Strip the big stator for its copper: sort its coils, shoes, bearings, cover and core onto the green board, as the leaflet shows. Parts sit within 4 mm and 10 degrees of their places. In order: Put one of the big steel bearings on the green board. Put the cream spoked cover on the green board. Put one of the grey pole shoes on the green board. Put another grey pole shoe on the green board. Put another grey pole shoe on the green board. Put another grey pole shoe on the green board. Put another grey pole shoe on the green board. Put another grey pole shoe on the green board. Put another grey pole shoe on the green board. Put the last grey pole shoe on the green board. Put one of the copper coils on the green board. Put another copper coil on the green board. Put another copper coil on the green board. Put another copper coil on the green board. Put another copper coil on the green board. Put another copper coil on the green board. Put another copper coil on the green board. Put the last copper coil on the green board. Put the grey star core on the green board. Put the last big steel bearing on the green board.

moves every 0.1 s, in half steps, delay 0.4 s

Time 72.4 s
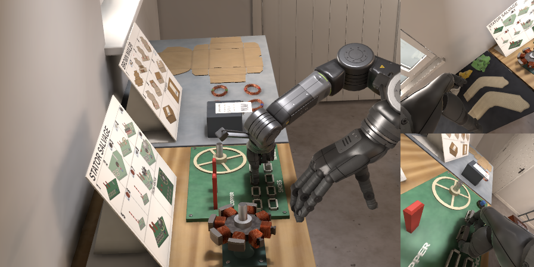C527 R524725629499600499502501600022t515521624i515572625m507545563r490542556l478542551e591655641 L546644466501600500600499502096t515512623i521394624m504394625r487393622l472396602e613642421

R501462486500492502500l501498506
R498474470500480500500m500500506r500499506l500500504
R493476441500462500500m500500505r500499505l500500502
R489470415502446500500m500500505r500499505l500500502e496472480
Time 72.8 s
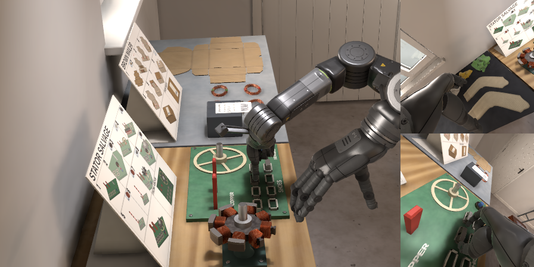C527 R524721629499600499502501600026t515519624i515576625m507544564r490542557l478541552e591654641 L546644466501600500600499502096t515512623i521394624m504394625r487393622l472396602e613642421

R488464397502434500500r500500502
R489462389500428500500r500500502
R489462387500426500500l501500501
R489462389500426500500
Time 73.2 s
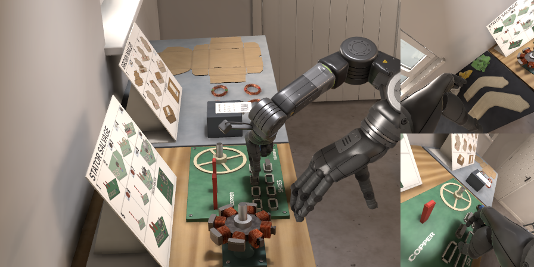C527 R524717623499600499489501599026t515519624i515575625m507543571r490540563l478540556e592651640 L546644466501600500600499502096t515512623i521394624m504394625r487393622l472396602e613642421

R489464389500428500500
R487468389500428500500l500499501
R487478389500430500500
R488488397498434500500e486498473
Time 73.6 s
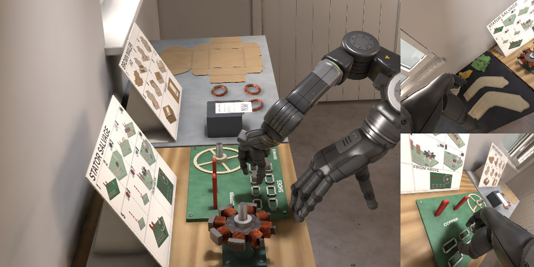C527 R521709600500600500442500581026t515519624i515575625m507543574r490540566l479540558e591646636 L546644466501600500600499502096t515512623i521394624m504394625r487393622l472396602e613642421

R492496421498450500500
R496498448498466502500
R500500474
R501500492498494502500
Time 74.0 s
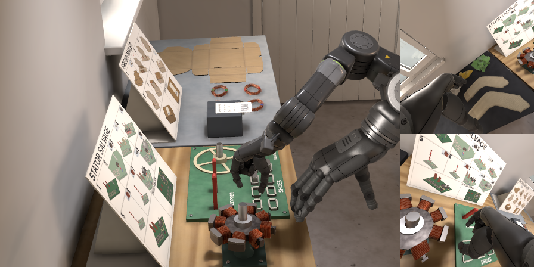C527 R518704581500600501414500550026t515519624i515575625m507543574r490540566l479539559e589644631 L546644466501600500600499502096t515512623i521394624m504394625r487393622l472396602e613642421

hold
R502498504500500500500
hold
hold
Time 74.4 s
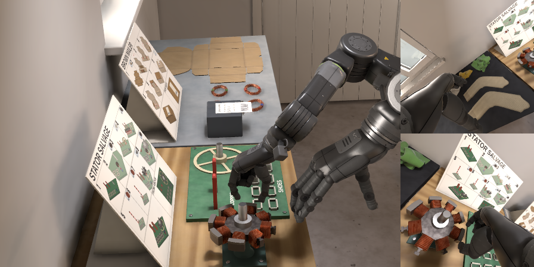C527 R517704569500600500404500526026t515519624i515575625m507543574r490540566l479539559e587644627 L546644466501600500600499502096t515512623i521394624m504394625r487393622l472396602e614642421

R502504502
R502510502
R502520502
R500526502500498500500t500502500i500497500
R502526502t500505500i500495500
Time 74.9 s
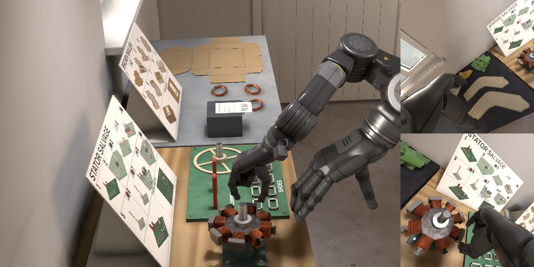C527 R517704569500600500403500526026t515519624i515575625m507543574r490540566l479539559e587644627 L546644466501600500600499502096t515512623i521394624m504394625r487393622l472396602e614642421

R502520502i500494500
Rt500504500i500494500
Rt500499500i500498500
Rt501506499i501493498m500500499r500500499l500500499
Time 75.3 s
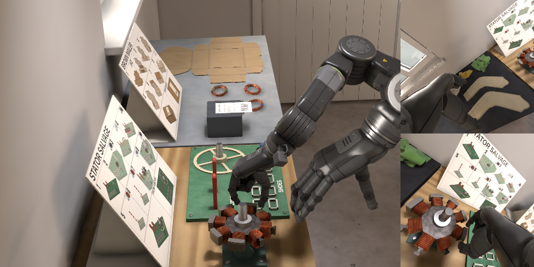C527 R517709569500600500403500525024t515520624i515574625m507543574r490540566l479539559e586645627 L546644466501600500600499502096t515512623i521394624m504394625r487393622l472396602e614642421

Rt501513497i502487496m500500497r500500497l501500497
Rt501518496i502483496
Ri502485496m500500497r500500497l501501497
Ri502484496m500500497r500500497l501501497
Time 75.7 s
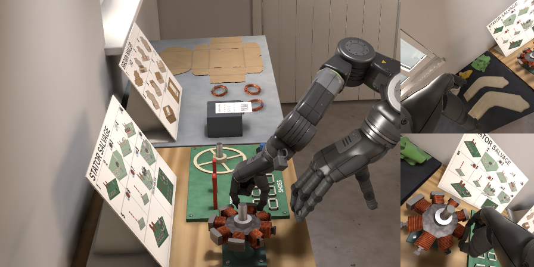C527 R517710569500600500403500525021t515522624i515571626m507543574r490540566l479539559e586647628 L546644466501600500600499502096t515512623i521394624m504394625r487393622l472396602e614642421

R502498502m500500497r500500497
Rm500500497r500500497l500500498
Rm500500497r500500497l500500498
hold
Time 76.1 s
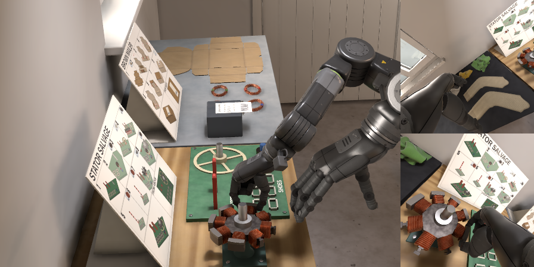C527 R517710569500600500403500525018t515523624i515569625m507544571r490540563l479539556e586647628 L546644466501600500600499502096t515512623i521394624m504394625r487393622l472396602e614642421

Rt502517496m500500497r500501498l500501498
hold
R506498502500506500500
R510498501500514500500m500501498r499501499l500501499
R516498495500522500500
R521498494500530500500
